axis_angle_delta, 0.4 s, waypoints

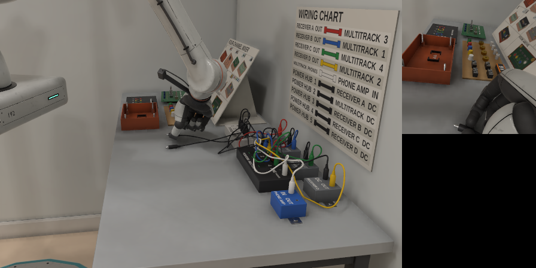R 442 336 15, -41 -1 -91, -4 100 0, 0, tips 24 53 155, 26 80 156, 9 62 96, -14 59 85, -30 58 77. Base. Camera 754 -726 422, -20 92 -34, 98 21 0

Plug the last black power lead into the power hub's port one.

position: 0.0 0.0 0.7; rotation: -0.73 -0.12 0.68 0.8; thumb: 0.1 0.5 -0.2; index: 0.1 -0.5 -0.2; middle: 0.0 0.1 -0.2; ring: -0.1 0.1 -0.2; little: 0.0 0.1 -0.2
base: 0.0 0.0 0.0
